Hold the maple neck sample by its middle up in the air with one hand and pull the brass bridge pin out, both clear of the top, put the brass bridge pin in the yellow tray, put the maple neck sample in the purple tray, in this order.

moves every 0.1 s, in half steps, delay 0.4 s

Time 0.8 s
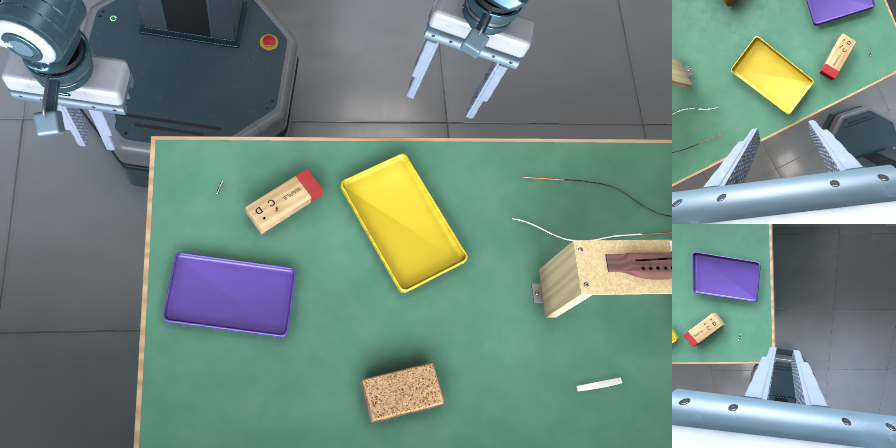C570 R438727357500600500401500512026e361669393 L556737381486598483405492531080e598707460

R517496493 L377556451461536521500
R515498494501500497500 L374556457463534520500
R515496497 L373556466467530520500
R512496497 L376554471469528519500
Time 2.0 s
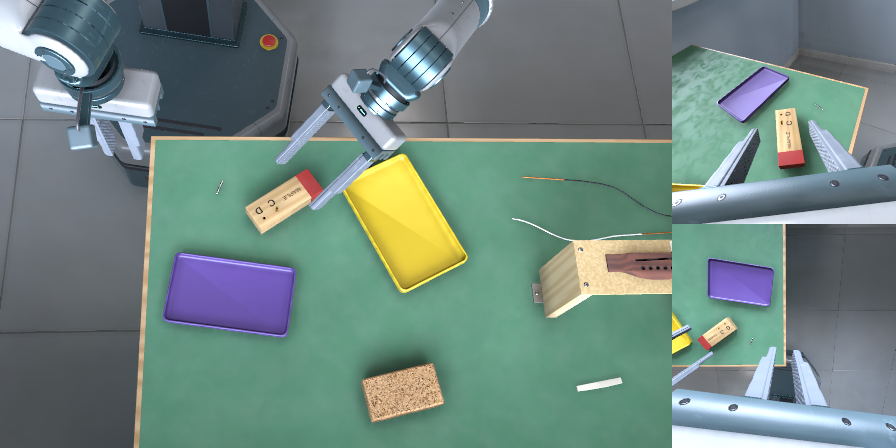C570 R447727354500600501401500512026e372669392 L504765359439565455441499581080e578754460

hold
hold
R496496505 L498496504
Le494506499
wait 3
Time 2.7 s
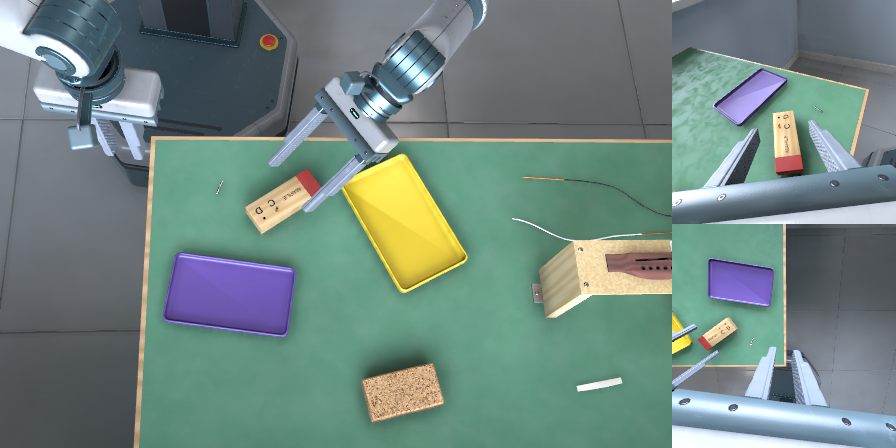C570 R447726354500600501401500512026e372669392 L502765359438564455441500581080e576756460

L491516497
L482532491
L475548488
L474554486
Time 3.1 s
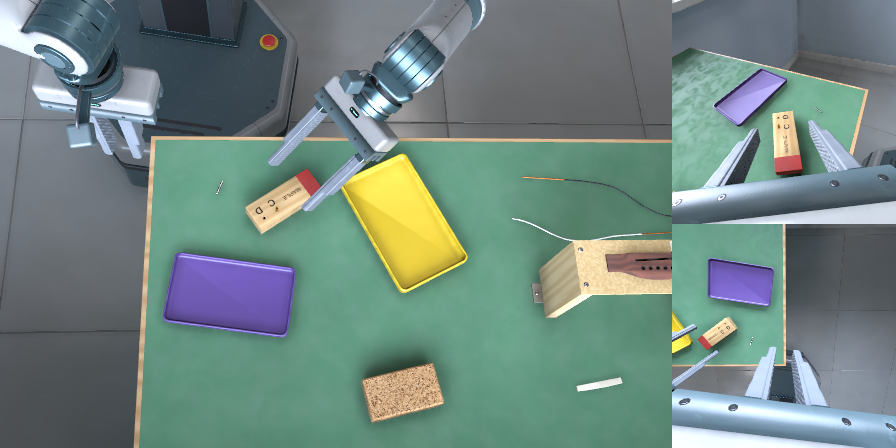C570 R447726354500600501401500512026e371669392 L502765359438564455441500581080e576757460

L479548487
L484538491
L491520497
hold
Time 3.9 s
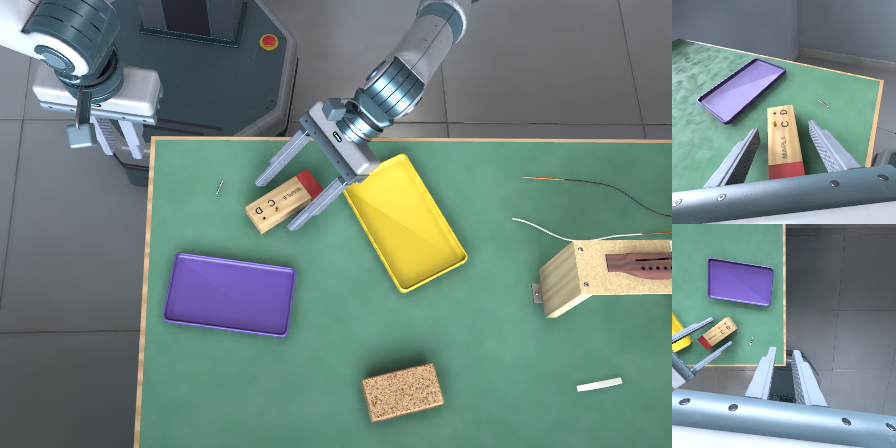C570 R447726354500600501401500512026e372669392 L497778356438564455441500581080e570763459

L499496503500500500460
L498496501500500500460
L498498501500500500490
L498498501500500500490
L499498503500500500490
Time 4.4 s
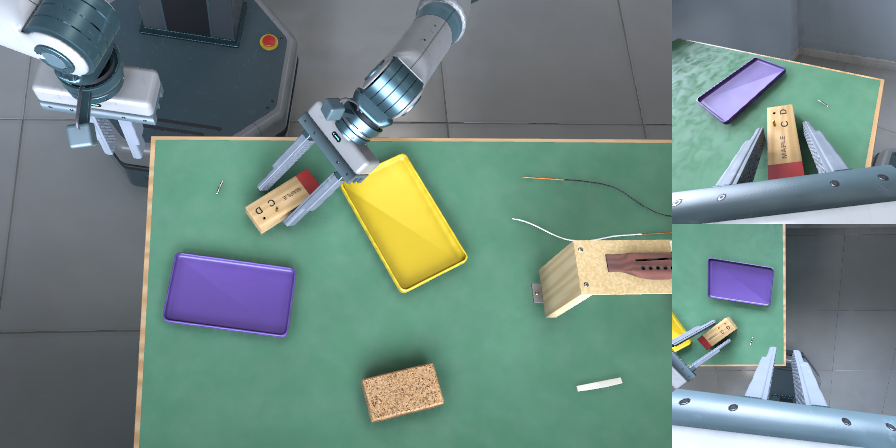C570 R447726354500600501401500512026e372669392 L497778356438565455441500581047e570763460

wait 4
R512498504501500497500 L498472501500502500500
R528500505500502493500 L494446499501508497500e507480464
R552500506500504490500 L487422499501526494500e512458429
R565498504499504488500 L481414501505546489500e509440397
R579498502499504488500 L477414499507558488500
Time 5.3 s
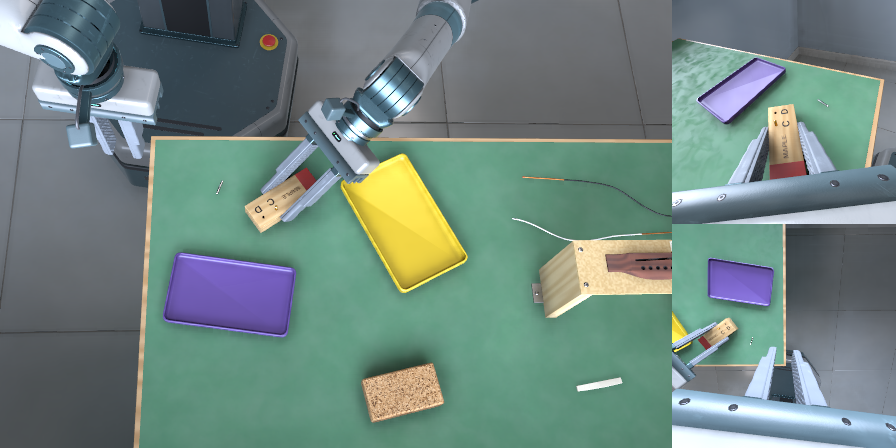C570 R447726354500600501401500512026e372669392 L497778356438564455441500581044e570763460

R588498501498504487500 L475418495505562487500
R591504499500504486500 L474426494505564487500
R590510497500504486500 L474432494505564487500
R583518497500504486500 L476440497505560487500
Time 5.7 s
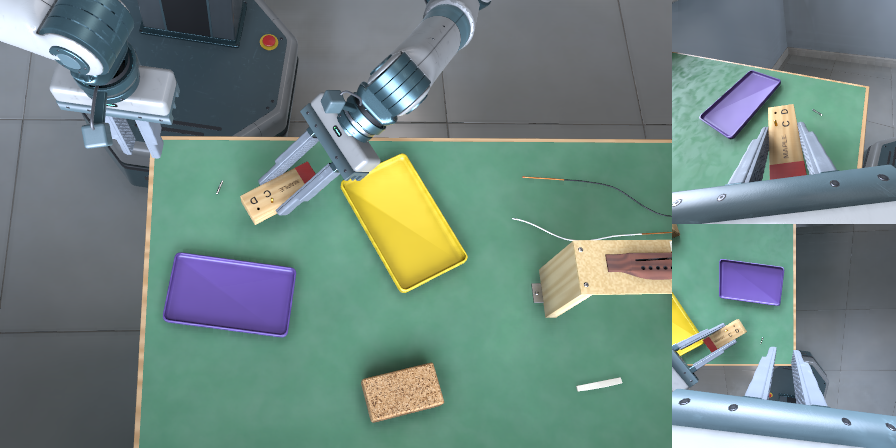C570 R455726354505600501401505514026e376670392 L495768355435567464452501588044e572757450

R574526495498504487500 L482448498505556487500e459430397
R560532495499504491500 L488462501503540491500e479436430
R547534497498502494500 L494476502501524494500e492452460
R529522500 L497488502e499478484
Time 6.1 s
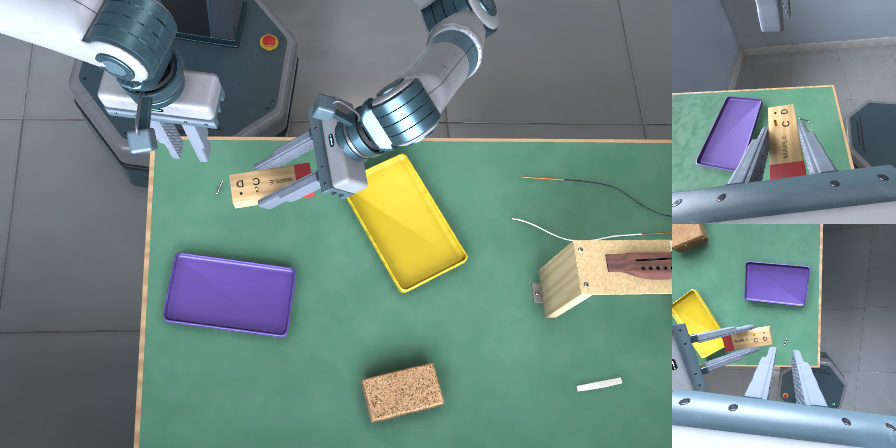C570 R471727354513599502402513516026e387672392 L491755354432573493489499599044e568745427

hold
hold
R497498502
hold
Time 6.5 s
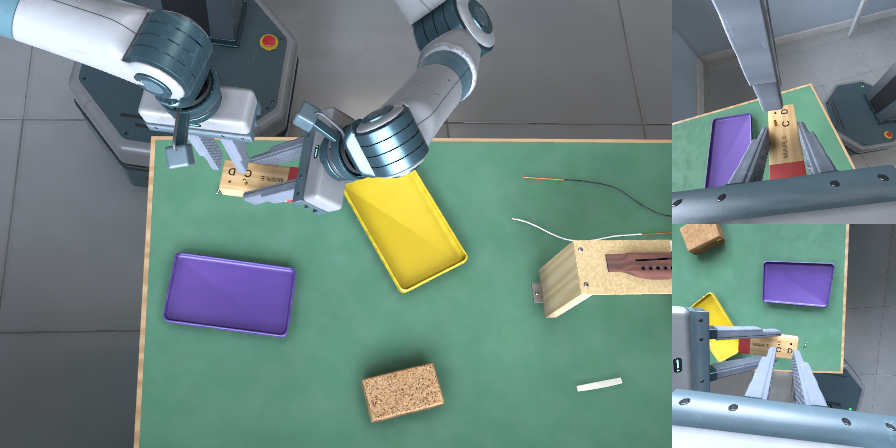C570 R482733352518598501403518518026e396677393 L489748353438577513516496599044e563735413

R499502503
R504524502
R508548504498500501500
R509558503
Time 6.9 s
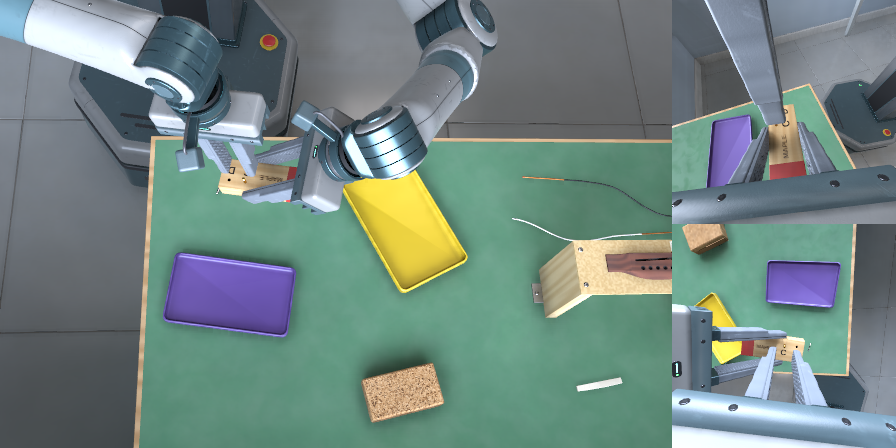C570 R484734352519598501403519518026e397678393 L488747353438577514517496598044e563734412

R509552503
R505532504
hold
hold
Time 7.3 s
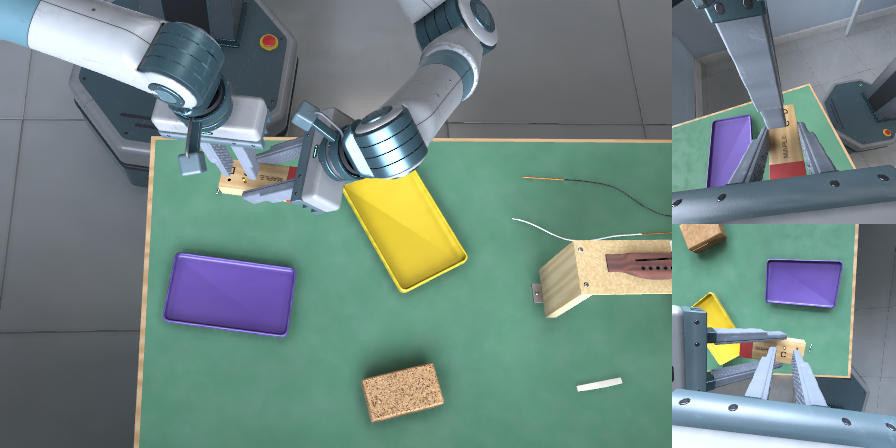C570 R485738352519598501403519518026e397680393 L489747353438577514517496598044e563734412

hold
R498504501500500500474
hold
hold
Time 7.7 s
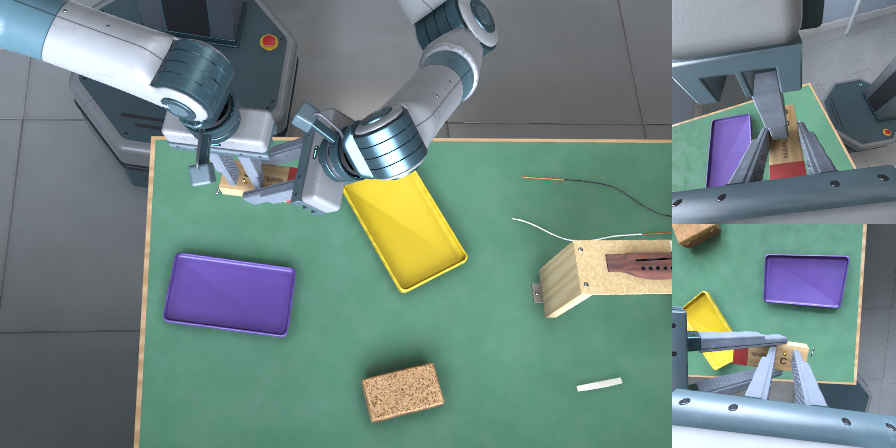C570 R487745352519598500403518518026e398684393 L489748353438577514517496598044e563734412

L498492504501502502500
hold
hold
hold
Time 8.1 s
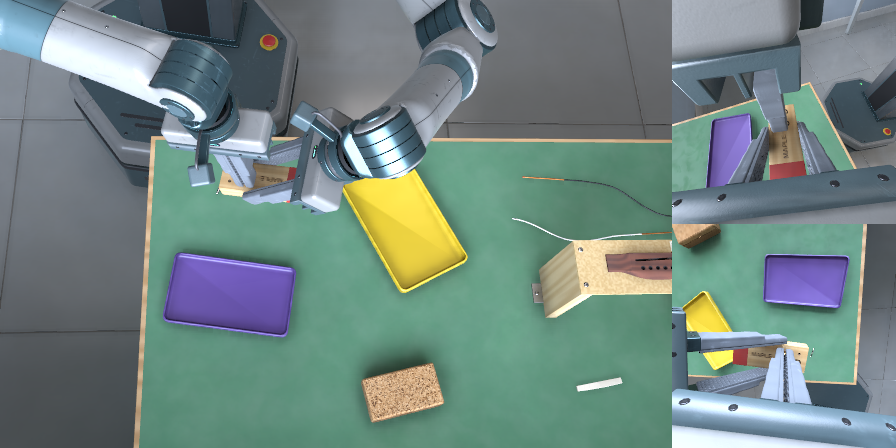C570 R486745352519598500403519518003e398684392 L489748353439578514517496598044e563734412

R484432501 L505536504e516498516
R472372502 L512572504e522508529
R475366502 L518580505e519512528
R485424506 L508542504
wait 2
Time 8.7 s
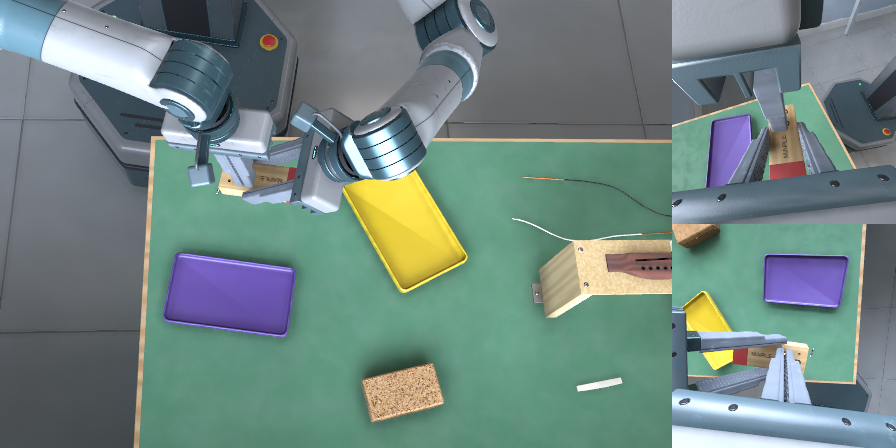C570 R486744352519598501403518518003e398683393 L488748353438577514518497598044e564733413

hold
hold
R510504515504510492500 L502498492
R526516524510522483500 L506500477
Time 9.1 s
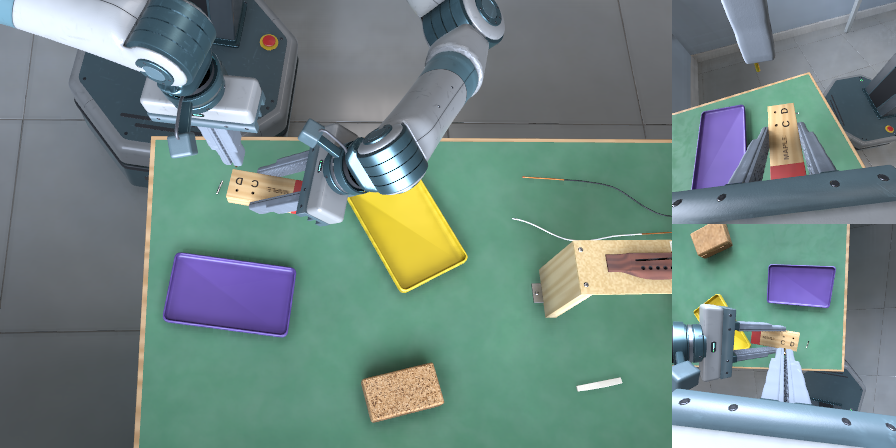C570 R483727352519598500403518518002e396673393 L491759354438577514518496598044e566735416

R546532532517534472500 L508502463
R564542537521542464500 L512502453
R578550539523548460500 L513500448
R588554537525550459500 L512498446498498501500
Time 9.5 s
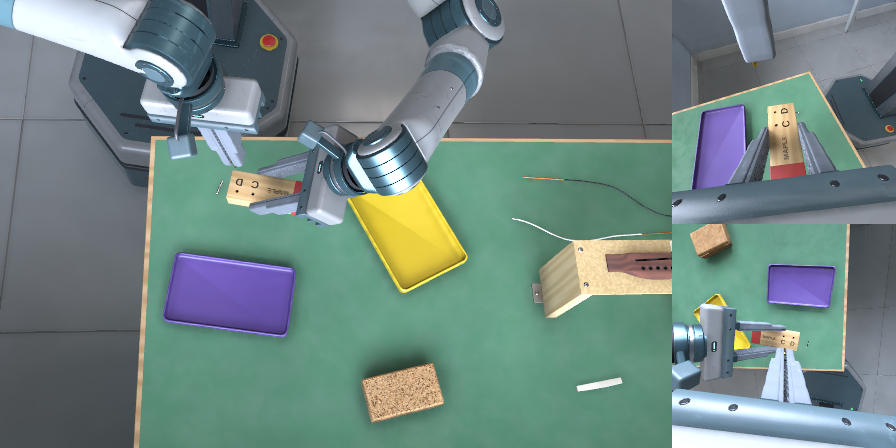C570 R483727353520598501404519519003e396674393 L491759353438577514518496598044e566735416

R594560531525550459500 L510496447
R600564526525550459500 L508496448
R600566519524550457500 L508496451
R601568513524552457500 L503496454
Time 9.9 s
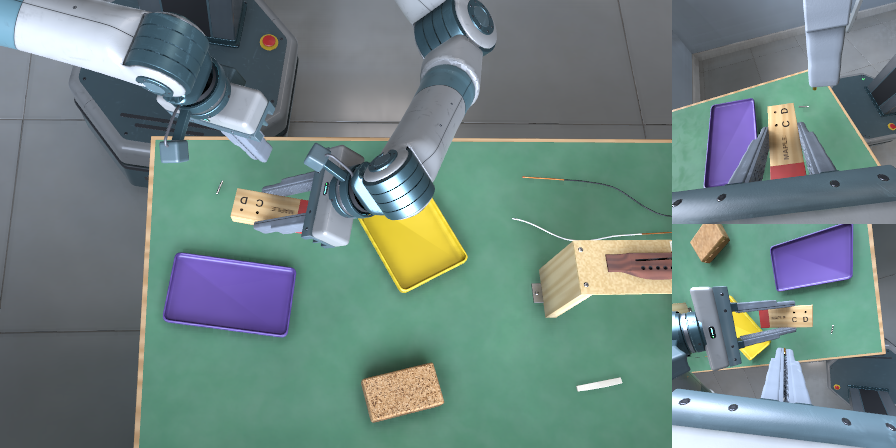C570 R494734358538592505416533544003e391684391 L493760345438577515518495598044e562734411

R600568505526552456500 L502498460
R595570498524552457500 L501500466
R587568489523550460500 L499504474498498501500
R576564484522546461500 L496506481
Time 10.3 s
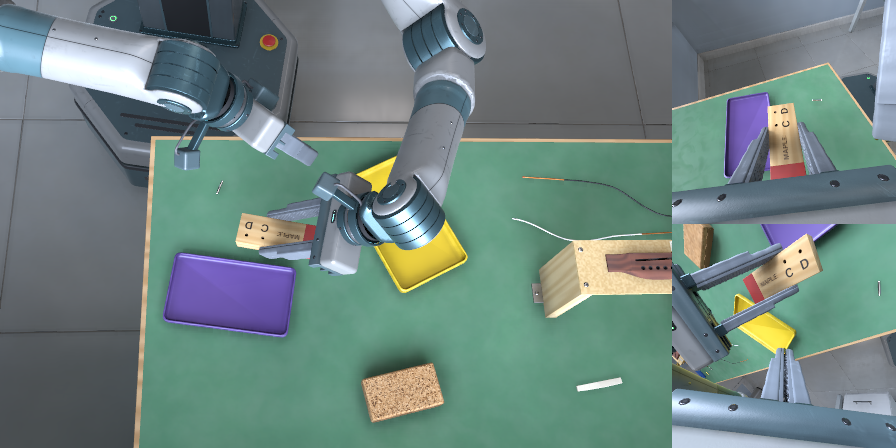C570 R511746362561580503443541572003e391700391 L495759336437576514518496598044e557731405

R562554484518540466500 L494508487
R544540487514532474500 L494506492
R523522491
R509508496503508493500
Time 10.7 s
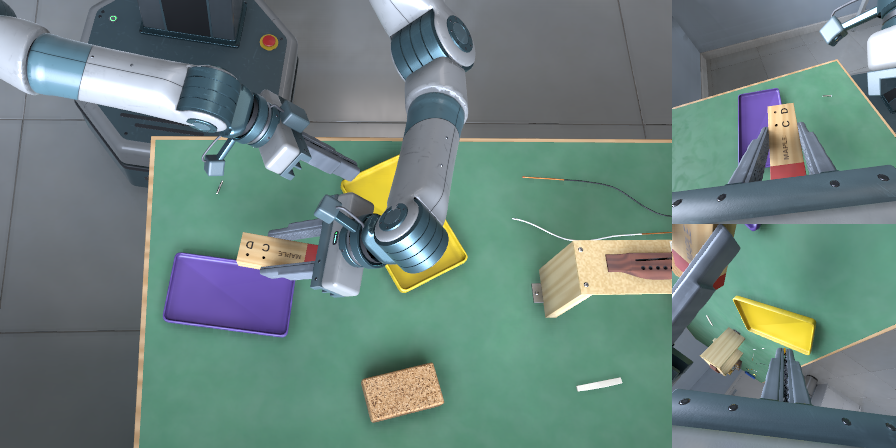C570 R528759362578562492479538590003e395718395 L496760329437576514517496598044e552729401

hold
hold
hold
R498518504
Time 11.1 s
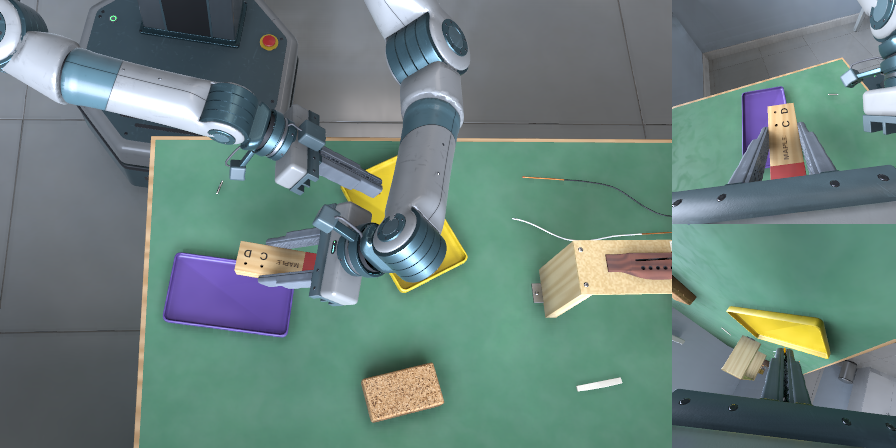C570 R537767359584550481503530595003e400731400 L495762327437576514517497598044e550729400

R498538501
R498546501500502500500
R498540501
R498524504
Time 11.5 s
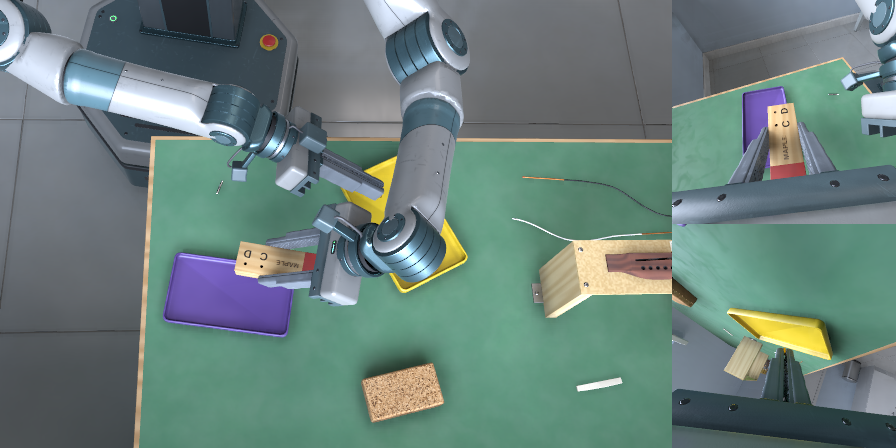C570 R537767359585549481504530595003e400731401 L495762327437576513517497599044e550729400

R498510504500500500511
hold
hold
hold
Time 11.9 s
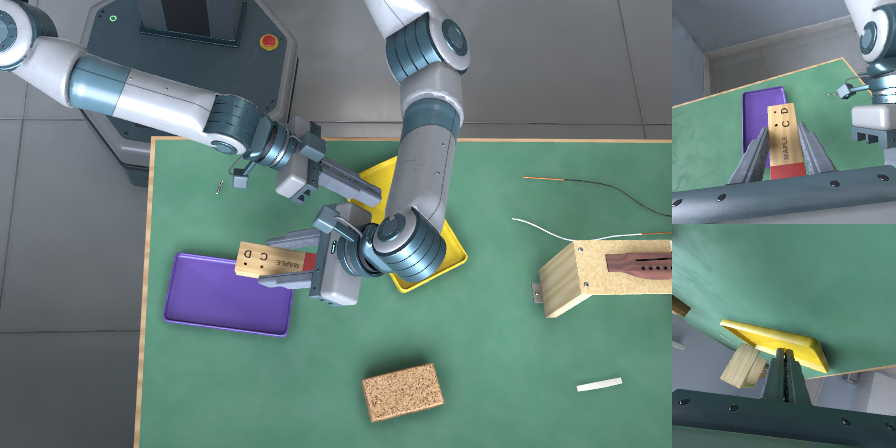C570 R538775359585550480505529595003e401735403 L495762327437576513517497599044e550729400

hold
hold
hold
hold
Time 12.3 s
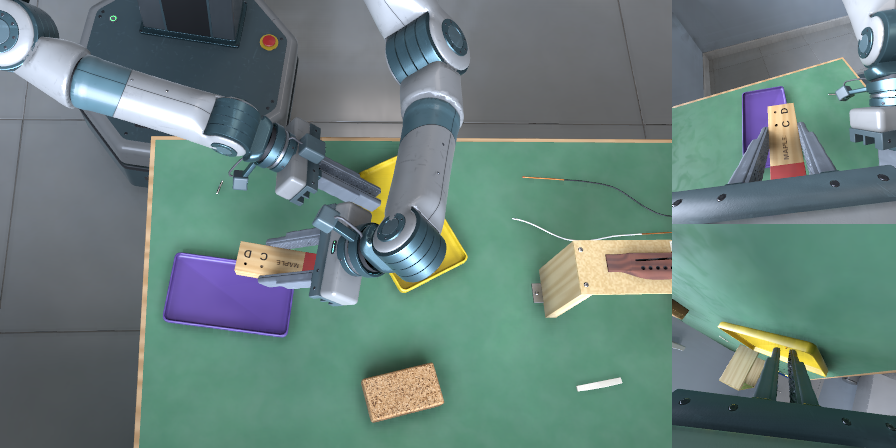C570 R538776359585550480505529596014e401736403 L495762327437576513517497599044e550729400

R498496504
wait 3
R493468507
R483438511 L496498501
R459412525498498501500 L476508492499500503500
R433406541 L450518481497498507500
R412416552498498501500 L429520474497498509500
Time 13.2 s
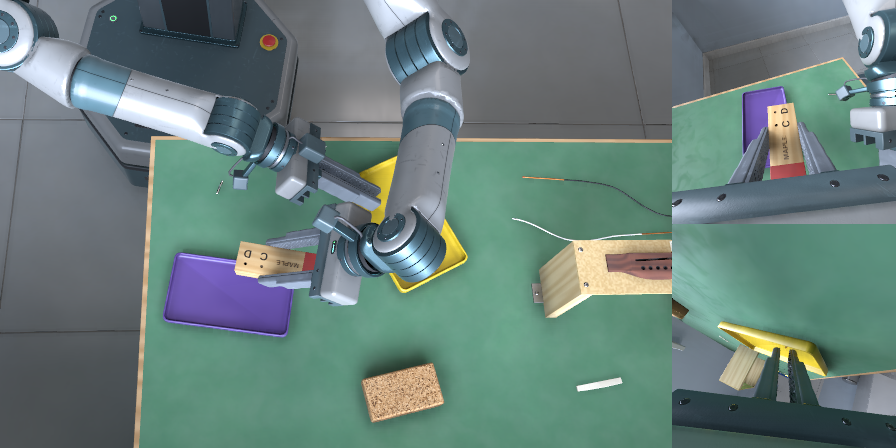C570 R537775359585550480505529596014e401735403 L495762327437576513517497599044e550729400

R402432559498496501500 L420514472497496509500
R413448554 L428512479496496508500
R433460543499496503500 L445514487497498507500
R461476529e461484493 L468512495
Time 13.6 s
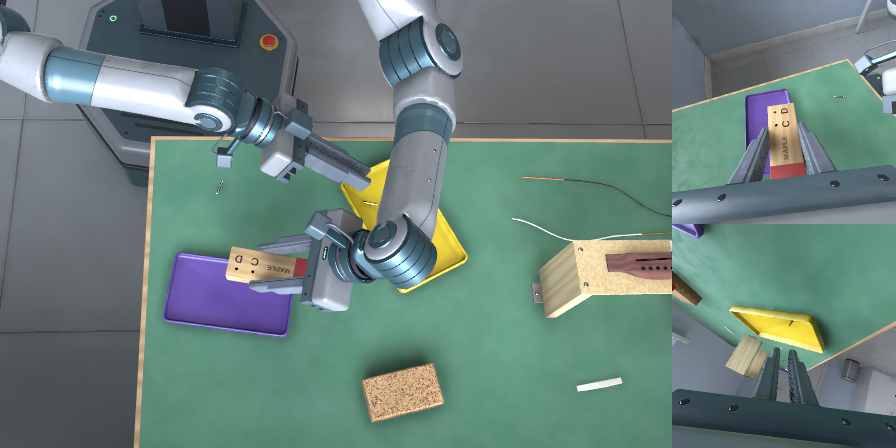C570 R530762363584550480504530595014e393732399 L490764324435575513517497599044e548730399

L486506500
R495496506
R498496504
hold
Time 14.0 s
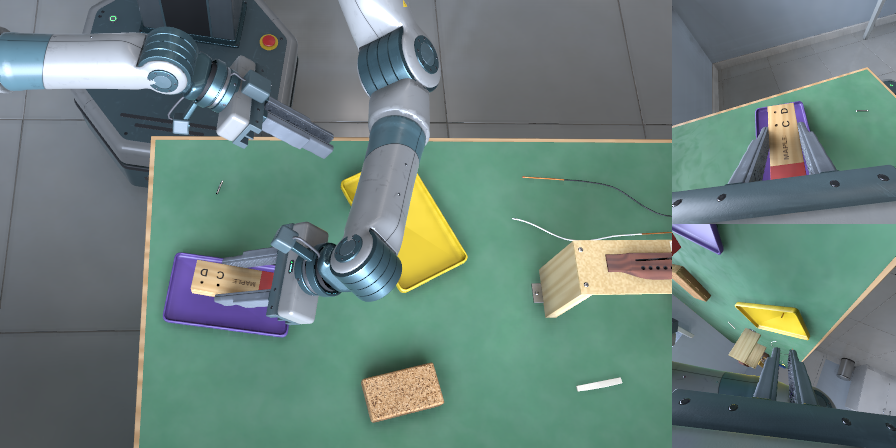C570 R516753371584551481503531595014e377730397 L478767320431572511515500599044e541733396

hold
hold
hold
L498496504
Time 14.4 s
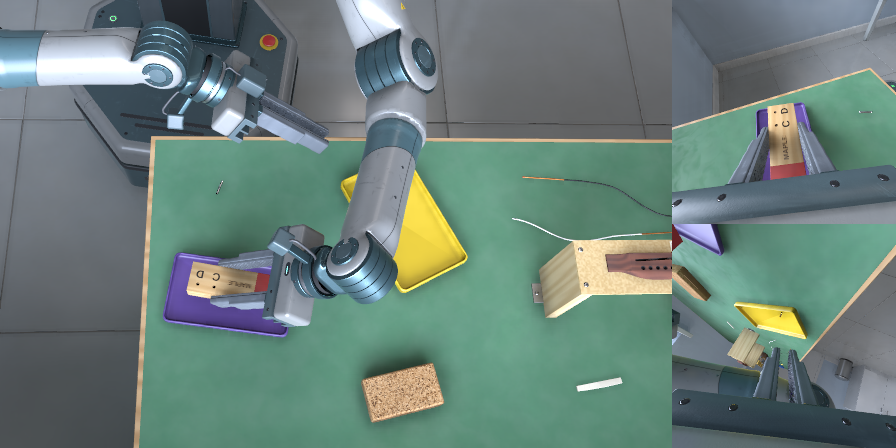C570 R515752372584551482502531595014e375729396 L477768320431571511515500599044e540734396

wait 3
L499520503
L499540503
L499550503
L498542501
L499526503
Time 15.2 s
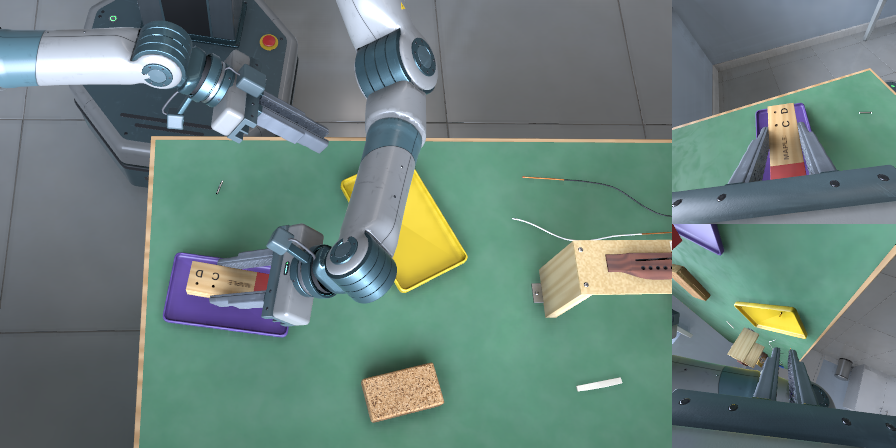C570 R515752372584551482502531595014e375729396 L477768320431571511515500599044e540734396

L498512504
hold
hold
L498496501500500500517
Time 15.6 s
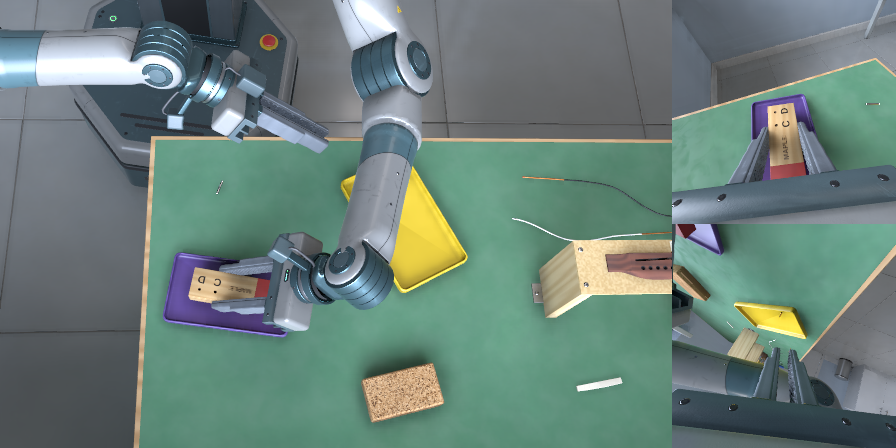C570 R515752372584551482502531595014e375729396 L477776320431571511515500599044e538738397

hold
hold
L498498504
L499492503
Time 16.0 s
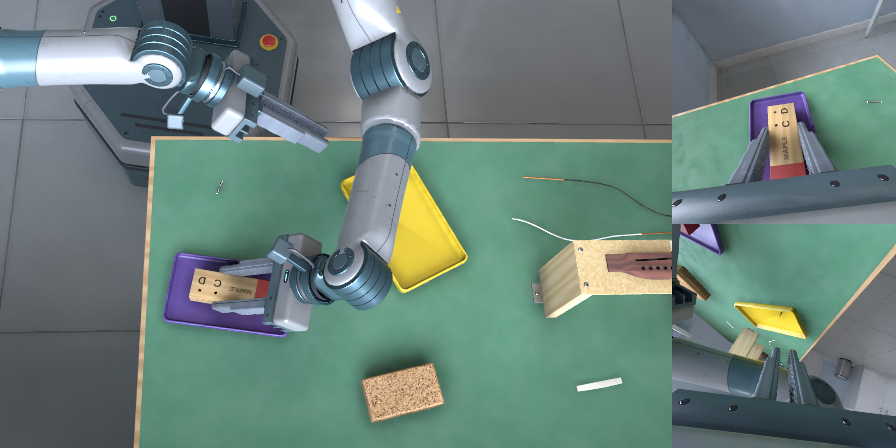C570 R515752372584551482502531595014e375729396 L477777320431571511515500599047e538738397

L502464503
L508430502e512468492
L513398501e515452487
L517382500
L516388499
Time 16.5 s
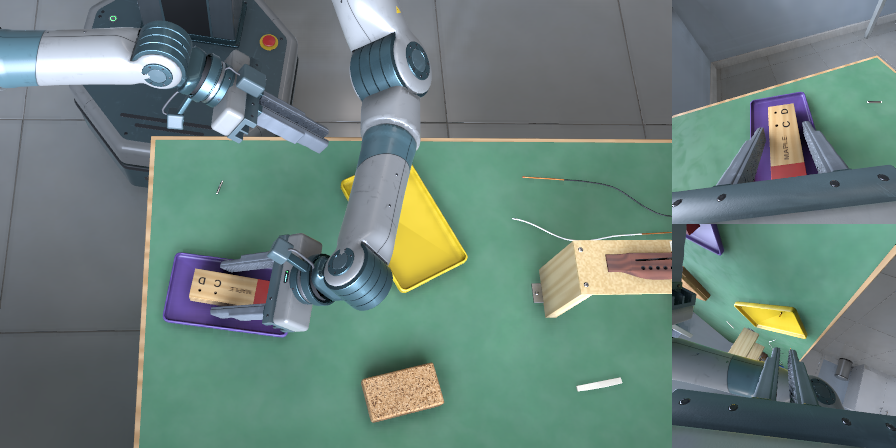C570 R515752372584551482502531595014e375729396 L478776320431571511515500599061e538738397

L514406500500500500500
L508442502
L504472502
hold
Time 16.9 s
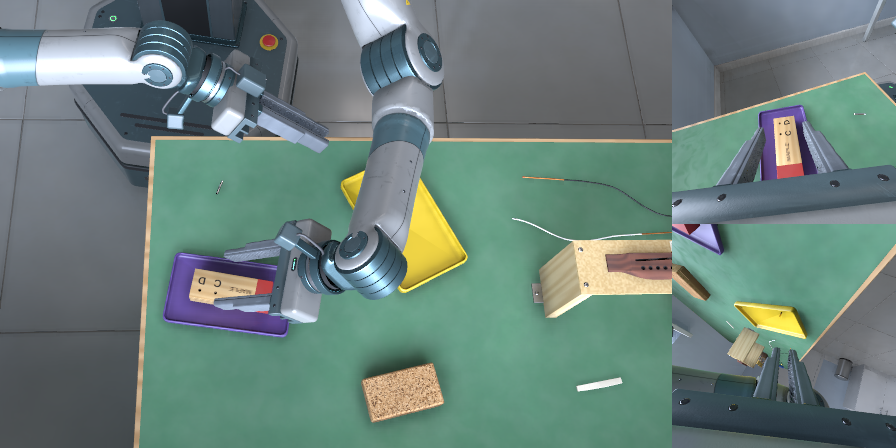C570 R515752372584551482502531595014e375729396 L480759320431571511515500599061e541731395

hold
hold
hold
hold
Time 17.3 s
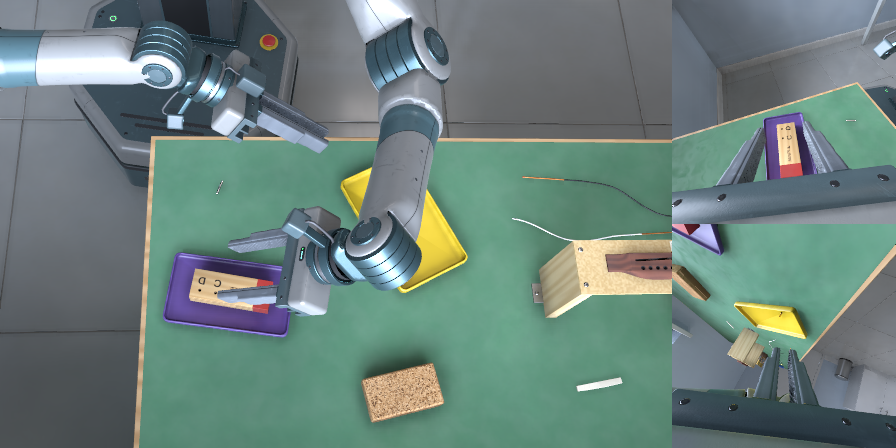C570 R515752372584551482502531595014e375729396 L482750320431571511515500599061e542725393

hold
hold
hold
hold
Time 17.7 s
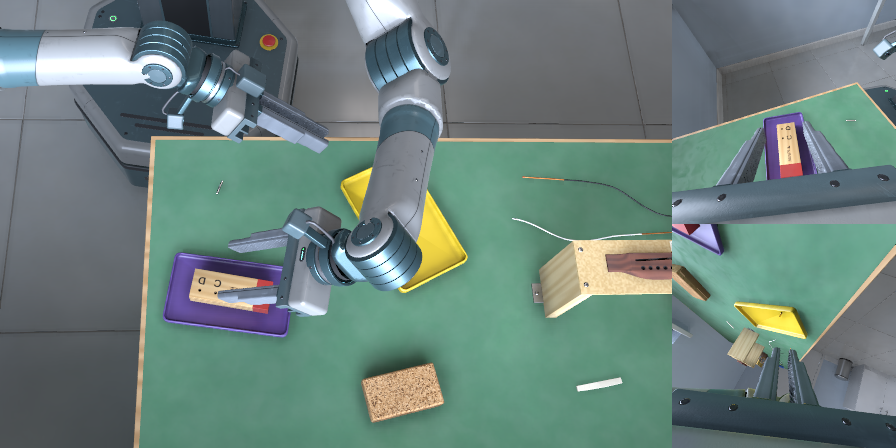C570 R515752372584551482502531595014e375729396 L482750320431571511515500599061e542725393

hold
hold
hold
hold
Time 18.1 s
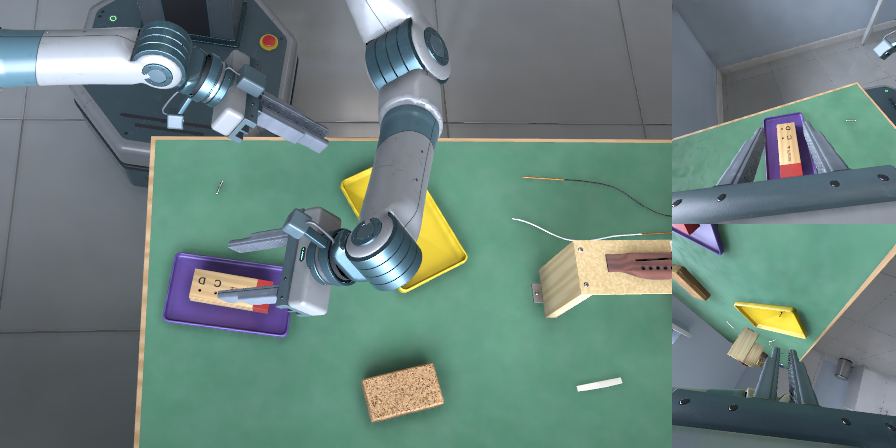C570 R515752372584551482502531595014e375729396 L482750320431571511515500599061e542725393

done
